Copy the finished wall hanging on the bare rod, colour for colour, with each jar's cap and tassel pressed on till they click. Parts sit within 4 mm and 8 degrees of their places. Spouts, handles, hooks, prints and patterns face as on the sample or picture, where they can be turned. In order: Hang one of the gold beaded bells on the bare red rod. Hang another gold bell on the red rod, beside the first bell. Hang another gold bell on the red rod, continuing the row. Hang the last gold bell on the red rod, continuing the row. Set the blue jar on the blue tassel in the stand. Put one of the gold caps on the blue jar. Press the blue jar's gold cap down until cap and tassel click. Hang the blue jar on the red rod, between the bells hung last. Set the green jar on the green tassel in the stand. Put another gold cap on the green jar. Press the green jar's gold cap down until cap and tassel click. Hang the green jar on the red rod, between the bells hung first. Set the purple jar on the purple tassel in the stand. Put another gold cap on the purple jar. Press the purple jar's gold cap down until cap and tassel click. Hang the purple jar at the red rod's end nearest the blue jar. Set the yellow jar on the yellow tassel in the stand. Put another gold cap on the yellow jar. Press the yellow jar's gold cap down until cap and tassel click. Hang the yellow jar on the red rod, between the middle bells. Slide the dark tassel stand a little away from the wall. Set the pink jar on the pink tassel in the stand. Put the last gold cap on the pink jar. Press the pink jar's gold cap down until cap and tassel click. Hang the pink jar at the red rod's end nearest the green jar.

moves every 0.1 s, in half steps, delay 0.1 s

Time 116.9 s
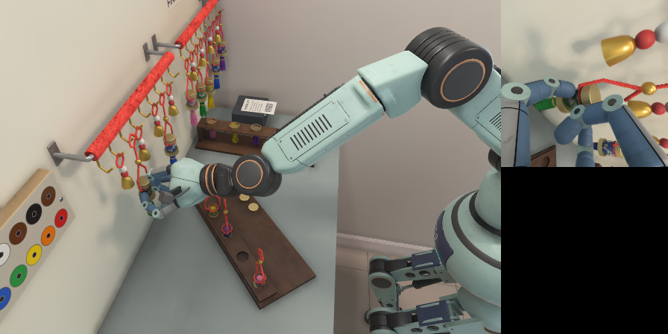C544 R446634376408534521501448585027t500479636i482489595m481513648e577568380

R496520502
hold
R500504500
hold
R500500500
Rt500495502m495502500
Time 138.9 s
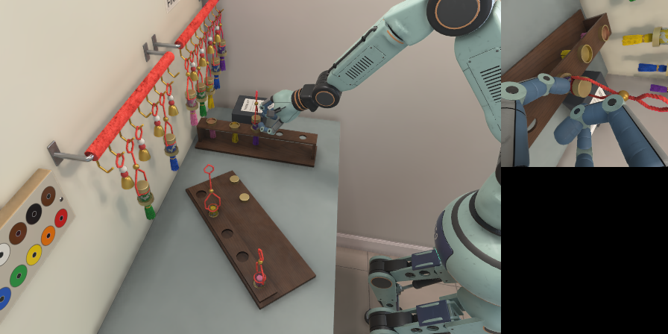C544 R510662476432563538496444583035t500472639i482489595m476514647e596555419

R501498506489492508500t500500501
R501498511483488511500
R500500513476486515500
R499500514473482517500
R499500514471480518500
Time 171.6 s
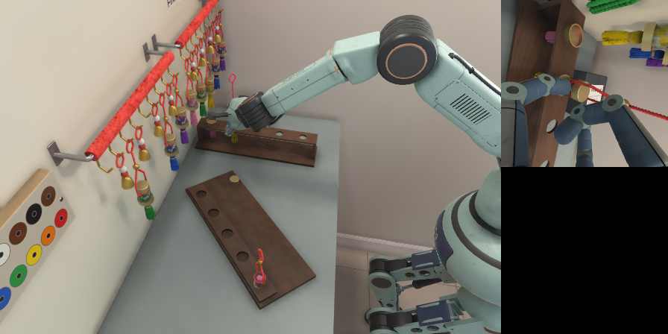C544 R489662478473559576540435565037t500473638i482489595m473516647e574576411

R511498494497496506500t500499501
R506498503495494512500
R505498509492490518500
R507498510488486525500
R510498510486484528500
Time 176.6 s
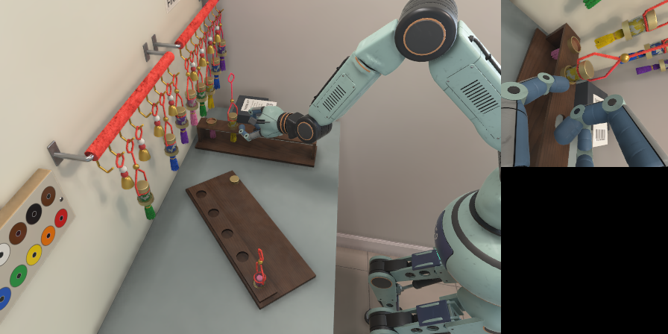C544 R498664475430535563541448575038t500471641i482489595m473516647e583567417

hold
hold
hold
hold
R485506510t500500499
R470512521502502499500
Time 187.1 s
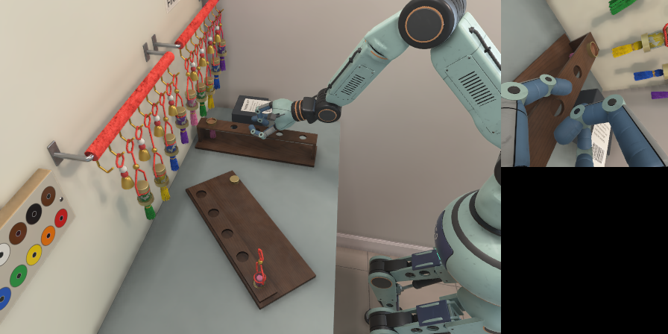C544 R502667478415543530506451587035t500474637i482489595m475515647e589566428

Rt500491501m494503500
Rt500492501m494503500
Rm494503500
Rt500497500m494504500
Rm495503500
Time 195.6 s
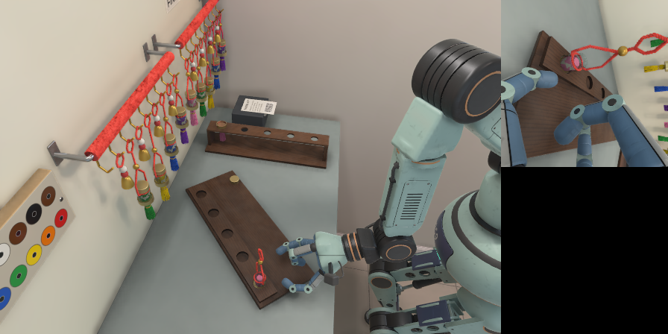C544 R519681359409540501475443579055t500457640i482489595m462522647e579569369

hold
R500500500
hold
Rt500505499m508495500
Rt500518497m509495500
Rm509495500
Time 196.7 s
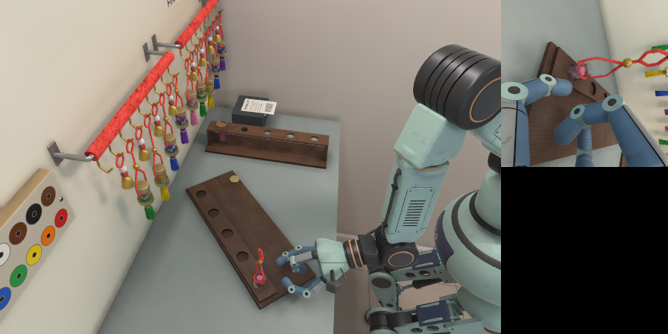C544 R519681356409540500475443578033t500475637i482489595m475514647e579569367

hold
Rt500499501
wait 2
R485506497t500500499
R467512493
R454514491498498501500
R451514490
R459510491
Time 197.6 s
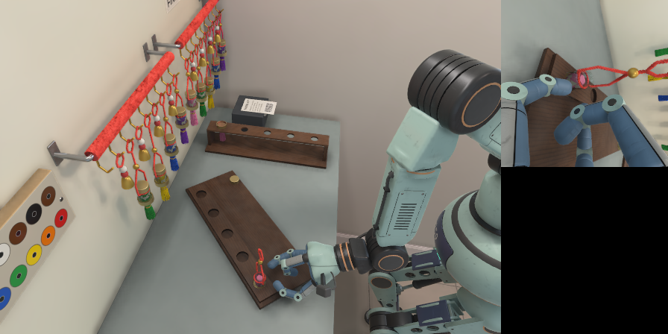C544 R513683355408540499474443578033t500475637i482489595m475514647e577572367

R473506492
R485502497
Rt500501500
Rt500502499
Rt500501499
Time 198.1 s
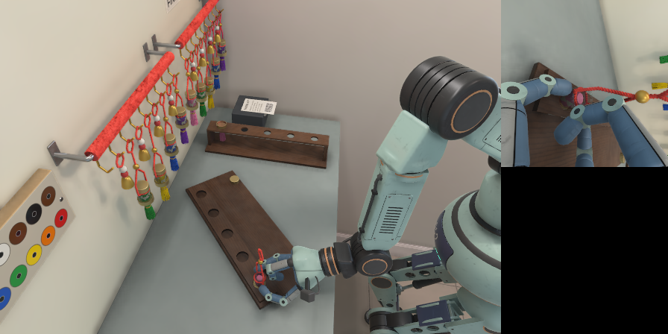C544 R506685353408540499474444579033t500475636i482489595m475514647e575574367

Rt500501499m504498501
Rt500510497
Rt500511496m504498500
Rt500510496m506497499
Rt500509496m506495498
Rt500506497
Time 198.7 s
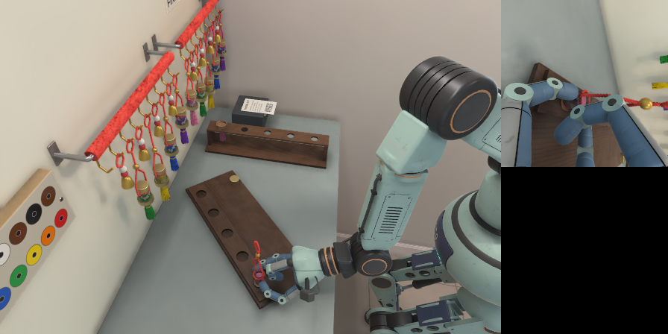C544 R506685353408540499474444579027t500483634i482489595m477515649e575574367

Rt500503499
Rt500498500
Rt500495501
Rt500494501
hold
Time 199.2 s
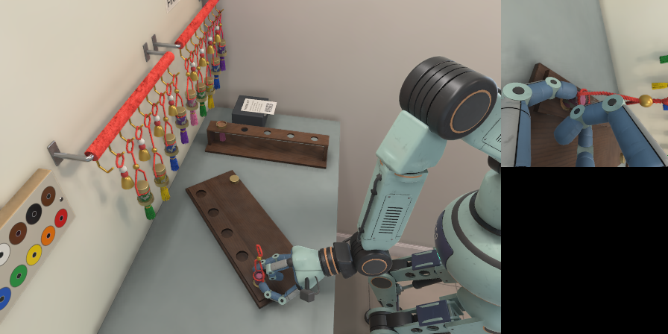C544 R506685353408540499474444579028t500480635i482489595m479514648e575574367

Rt500502501
Rt500506501m504497499
R499498498t500507500
R500486500t500509497m505496498
R501472502
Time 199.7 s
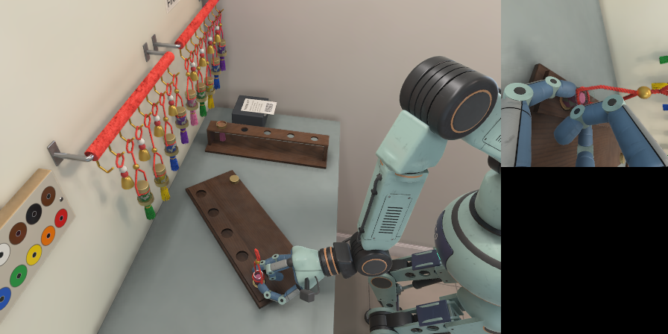C544 R506684353408540499474444579027t500481637i482489595m480514648e575574367

R500460512500502500500t500505498
R496454527500506500500
R492462552500512500500
R489474576500516500500
R487482594500520500500
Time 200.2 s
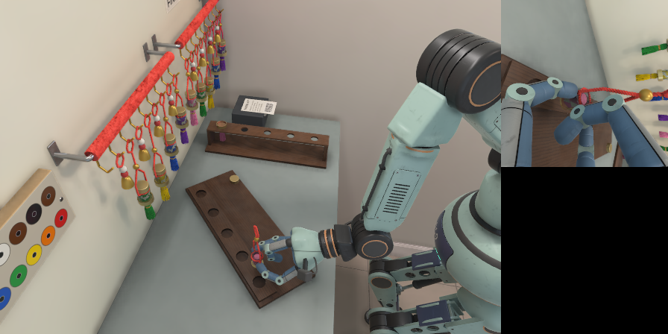C544 R505674362408540504479444580027t500482637i482489595m480515648e580566372

R484484604500522500500
R485488602500522500500
R484486604500524500500
R485486606500524500500
R486488603500522500500
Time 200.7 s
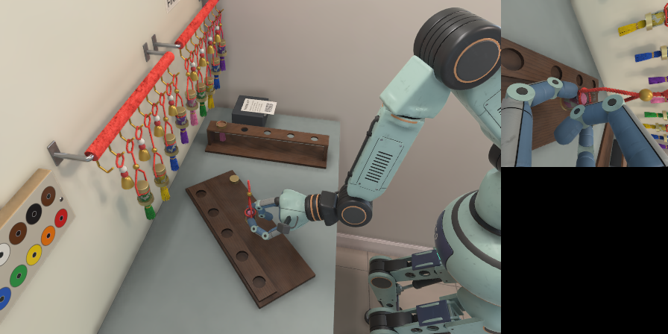C544 R500670390411540523496444583027t500482637i482489595m480515648e582562384

R486486603501522502500
R485486602500524500500
R485486602500524500500
R484486604500522500500
R486488603500522500500
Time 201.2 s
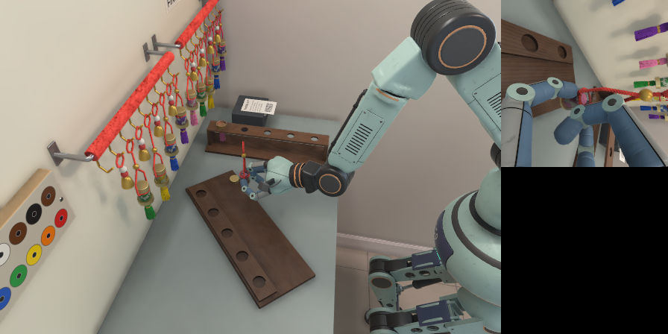C544 R496666420418540541514444582027t500482637i482489595m480515648e582561394

R486486603501522502500
R485486602501522502500
R483486603500522500500
R485486606500524500500
R485488606500524500500
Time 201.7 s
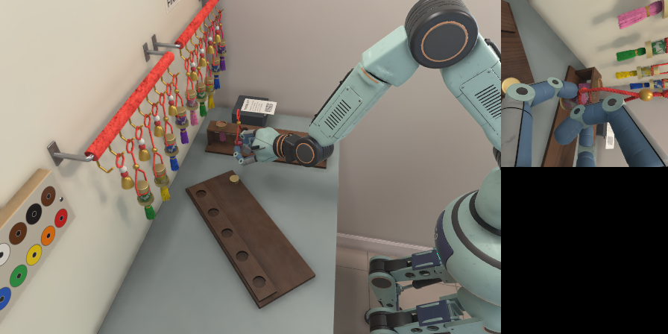C544 R492663449428539557531444577026t500482637i482489595m480515648e582563403

R486488599500522500500
R485488590500520500500
R490490569500514500500
R494494544501508502500
R497498520
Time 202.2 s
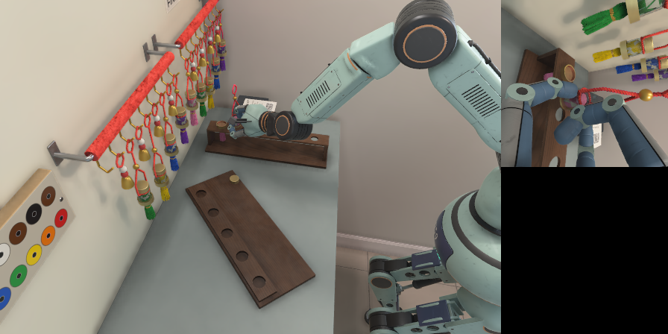C544 R489660473439540569544444571026t500482637i482489595m480515648e580568411

R497498504500502500500
hold
hold
R490504507
R476508515503500501500
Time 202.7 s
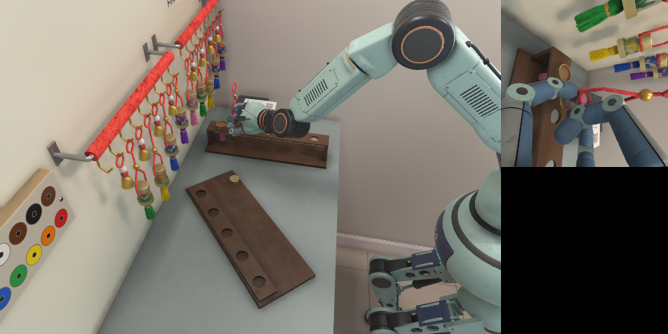C544 R488660475440539569545444570026t500482637i482489595m480515648e580568412

R465512524
R460516526504500500500
R462516525505500502500
R468516520
R479518511
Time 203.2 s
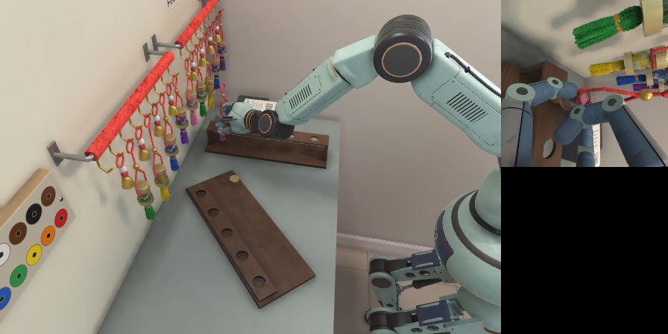C544 R479663481440537571545442568026t500482637i482489595m480515648e574577415

R491518505
R498518501
R500514500
R500508500
hold
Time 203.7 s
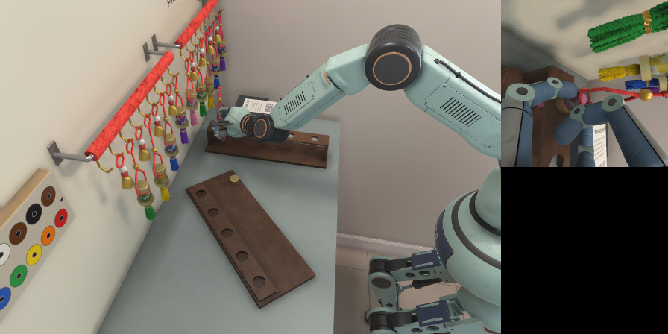C544 R477668482440536571545442568026t500483637i482489595m480516648e571582416

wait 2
Rt500492502m494498499
Rt500494500m493496499
Rm493496499
Rt500497500m496499499
Rt500499500m500502499
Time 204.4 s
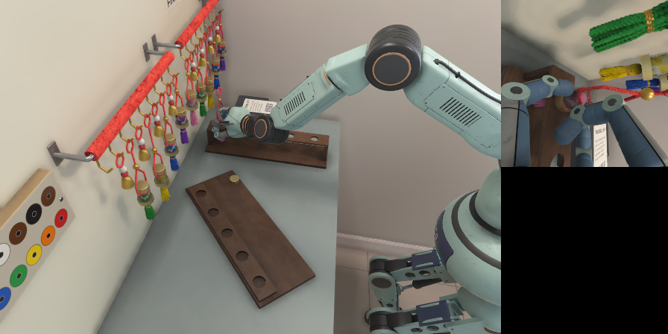C544 R477668482440536571545443568032t500477637i482489595m474512647e571582416

Rm502502499
Rt500501500
hold
hold
R511500492
R524498482
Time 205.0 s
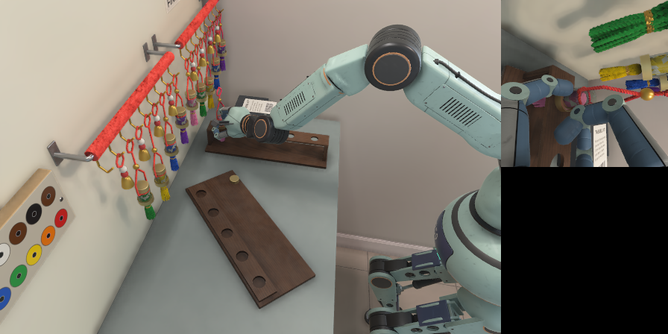C544 R477668482440536571545443568033t500477637i482489595m475514646e571582416

R542498464498500496500
R553498446496496493500
R545506437492492486500
R530516434488490477500
R523520429483488473500
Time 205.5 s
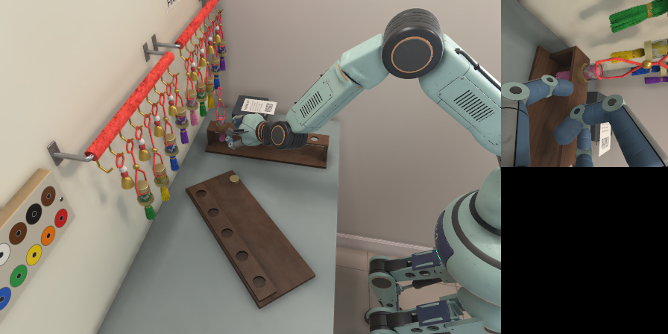C544 R488669469440544567538442572033t500477637i482489595m475514646e576573412

R521520429483486473500
R522522431484486470500
R520522432484488470500
R517520431482488471500
R517520431483486473500
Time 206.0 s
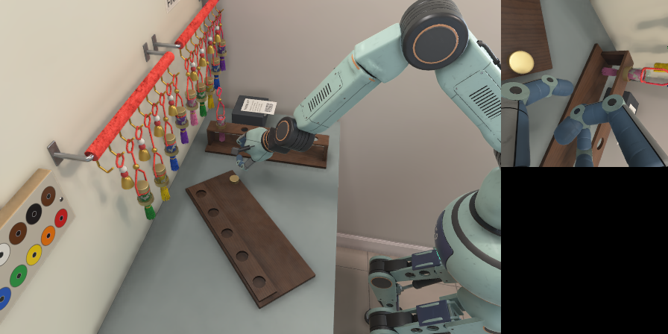C544 R494675449448568551513447584033t500477637i482489595m475514646e580565406

R518520433483486473500
R518520440484488475500
R513516457488492482500
R508510473493494488500
R504506486
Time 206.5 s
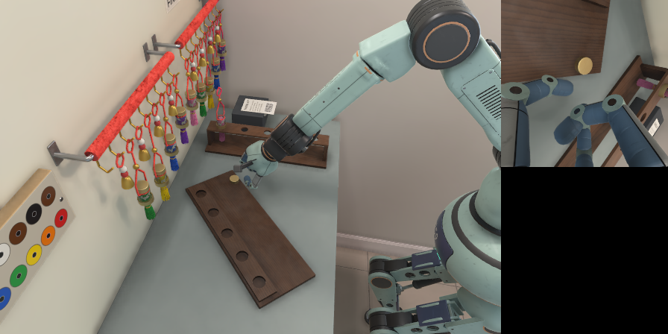C544 R499680434459584537495458590033t500477637i482489595m475514646e582563402

hold
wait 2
R500500500
R498500501
R487508505
R474518512502502499500
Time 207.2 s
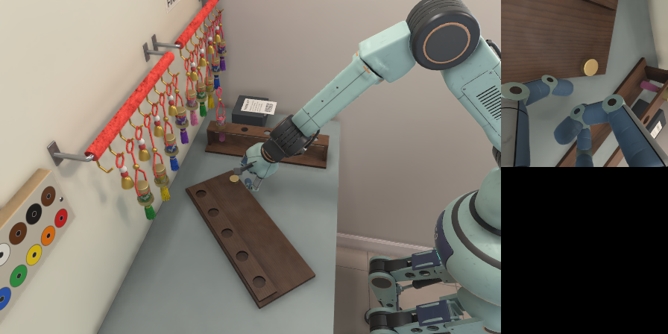C544 R499681433460584536493458591033t500477637i482489595m475514646e582563402

R461528517504502498500
R455532518504502498500
R465530515504502498500
R478522510
R489510504
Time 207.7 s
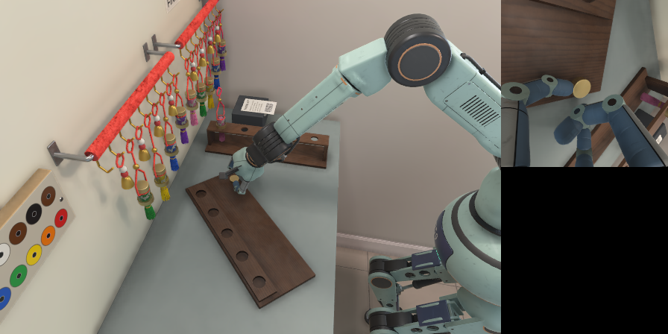C544 R490688437463584539494456590033t500477637i482489595m475514646e574573403

hold
hold
Rt500505500m504499501
hold
Rm504498501
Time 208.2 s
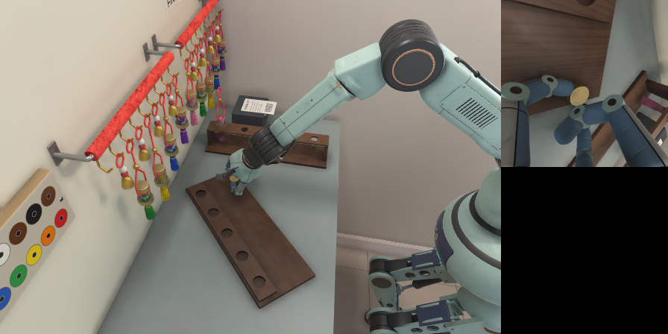C544 R488689437462584539494456590031t500478637i482489595m475514646e573575403

Rm504497500
Rt500502498m504497500
Rm505496500
Rt500501498m505496499
hold
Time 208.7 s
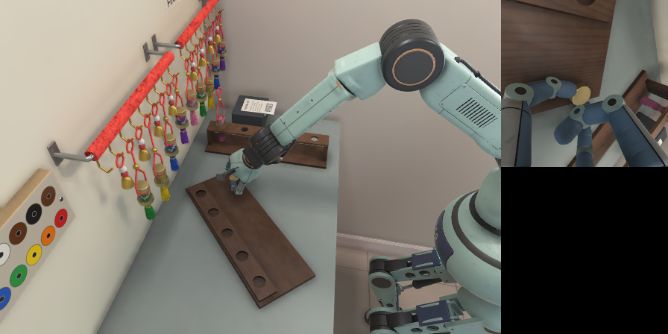C544 R488689437462584539494456589027t500481637i482489595m478513648e573575403

Rt500502498
Rt500503498
Rt500505498
Rt500506497
R500498500t500506497
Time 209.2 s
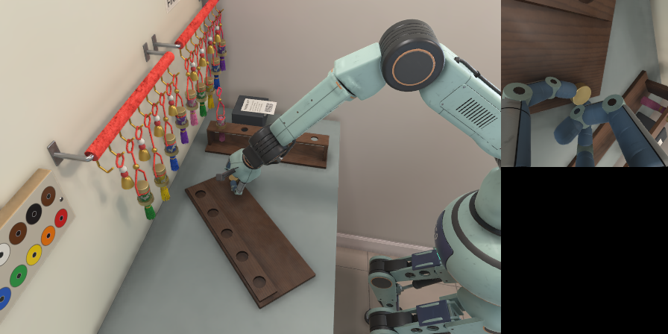C544 R488689437462584539494456589026t500481636i482489595m480513649e573575403

R500486500t500506497
R499470503
R501450518502502504500
R501434536504504507500
R504434562507508512500
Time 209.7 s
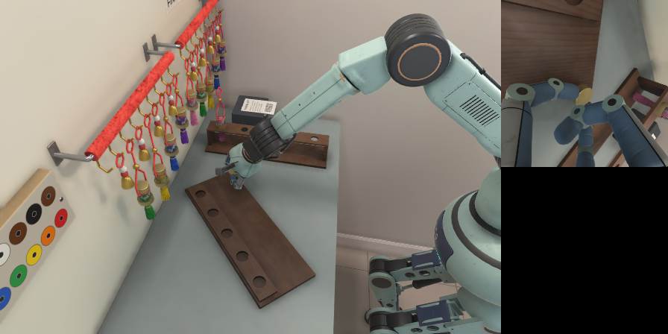C544 R488683439462583540495455589026t500484634i482489595m478515649e575571403

R505442584510510518500
R503448594512512518500
R503450594512512518500
R504452591511512519500
R503454585511510519500
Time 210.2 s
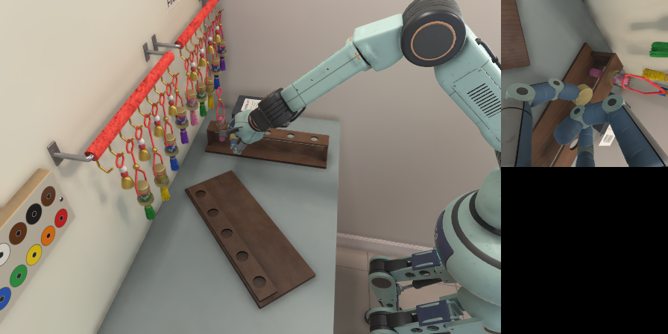C544 R489666461454573550510448585026t500484634i482489595m478515649e582565409

R501464565509508513500
R502478542507506508500
R501490518
R498496505
R498498501501500502500
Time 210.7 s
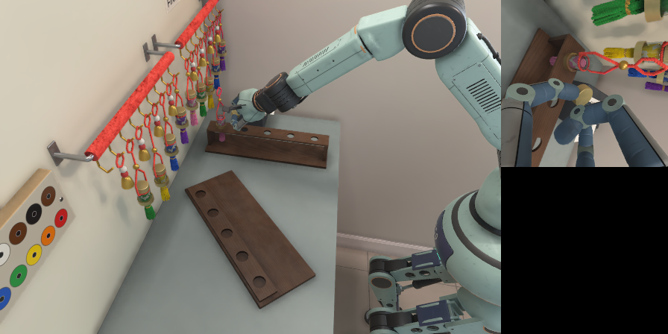C544 R489658476450565558521445581026t500484634i482489595m478515649e584564414

R500500500
hold
hold
R487504505504500498500
R472506511507500496500
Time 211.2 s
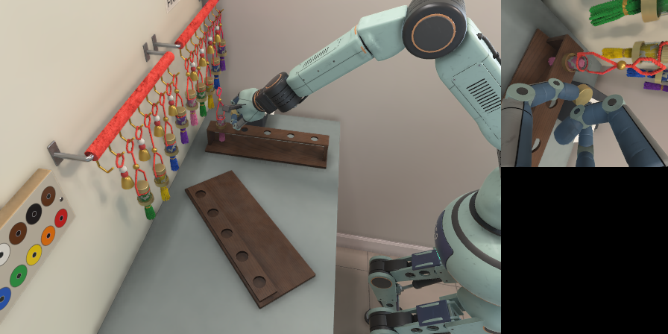C544 R489658476450564558522445580026t500484634i482489595m478515649e584564414

R458510514510500493500
R454510516511502492500
R463512511511502494500
R473514508508500498500
R485512506
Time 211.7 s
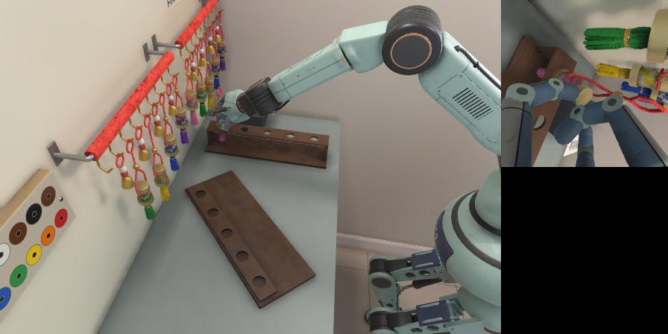C544 R480661480454562564519437575026t500484634i482489595m478515649e576574415

R495510503
hold
R500502500
hold
hold
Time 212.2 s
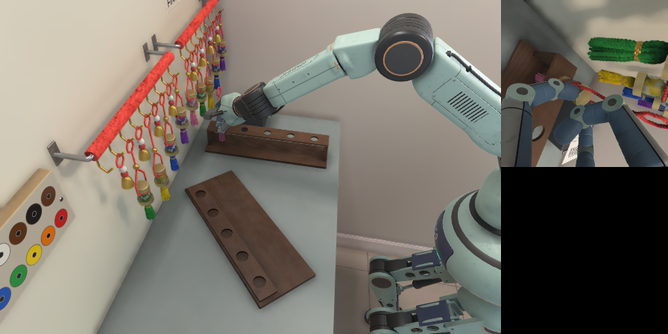C544 R478663481454561564518435574026t500484634i482489595m478515649e575576415

Rt500493502m495502500
Rm496500499
Rt500494501m495499499
Rt500493501m496501499
Rt500495501m497501499
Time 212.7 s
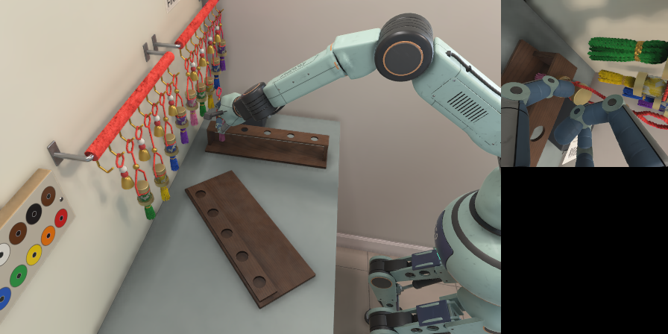C544 R478663481454561564519436574032t500478636i482489595m474515648e575576415

Rm499501499
hold
Rm500500499
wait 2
R511498494t500499502
R521494489
R519494492496498502500
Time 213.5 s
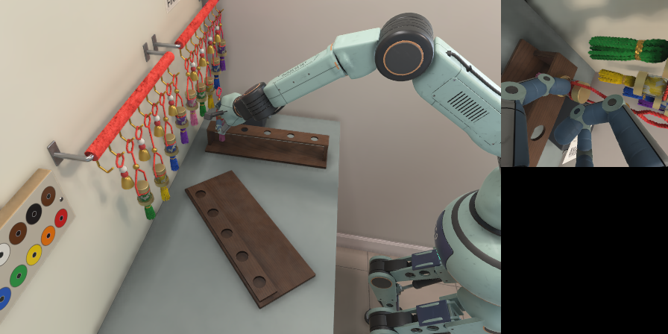C544 R478663480454561564519436574037t500473637i482489595m473516647e575576415

R511498499494496506500t500500501
R505498504491494509500t500500501
R504498507487490514500
R505498509486490517500
R503498510486490517500
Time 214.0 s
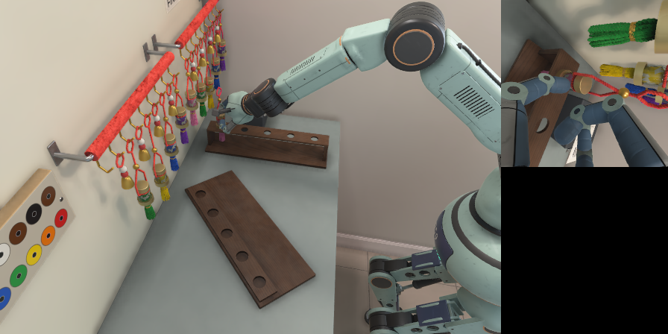C544 R481662480446561558519442579037t500472640i482489595m472516647e579571416

R502498508485490515500
R504500507487490514500
R502498508489492513500
R501500506489492513500
R501498506489492513500
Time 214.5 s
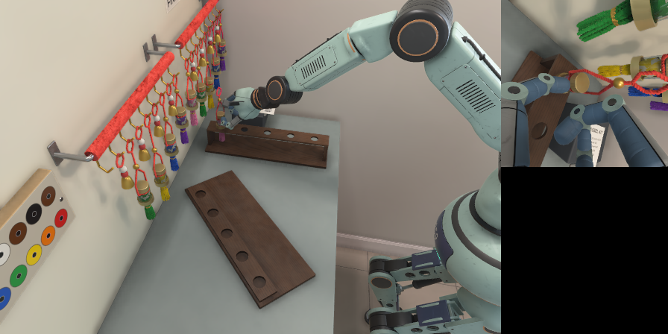C544 R482662482433559545519455587037t500472640i482489595m472516647e583569421

R502498508487490514500
R503498510484488518500
R505500509480486522500
R505502509477484524500
R504502511477484524500
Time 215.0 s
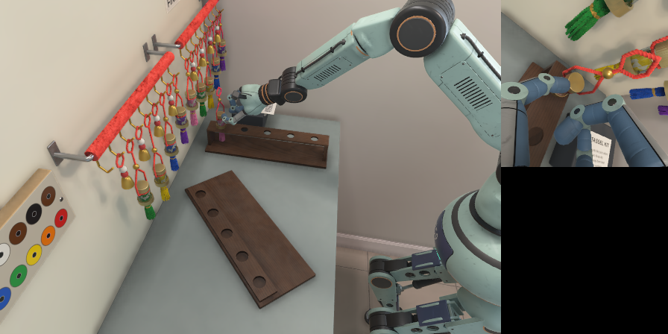C544 R482661484421553531517470594037t500472640i482489595m472516647e585570427

R505500513478484523500
R504500511480484522500
R503498510484488518500
R498500508489494513500
R486500512495496507500
